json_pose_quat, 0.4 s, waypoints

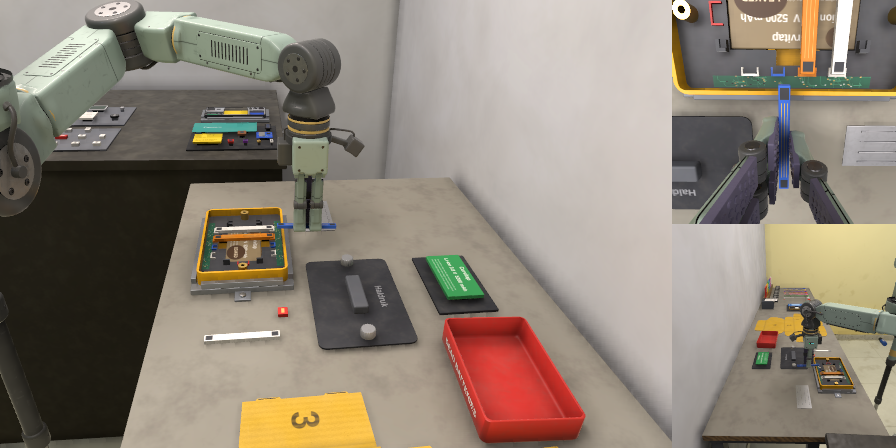R 641 114 66, -1 0 -100, 0 100 0, 8. Base. Camera 566 -630 459, 14 87 -47, 99 -14 3
{"arm": {"position": [0.641, 0.114, 0.066], "rotation": [0.005, -0.001, -1.000, 0.001], "gripper": 0.008}, "base": [0.000, 0.000, 0.000]}

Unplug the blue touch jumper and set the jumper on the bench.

{"arm": {"position": [0.684, 0.117, 0.028], "rotation": [-0.007, -0.001, -1.000, 0.000], "gripper": 0.000}, "base": [0.000, 0.000, -0.001]}
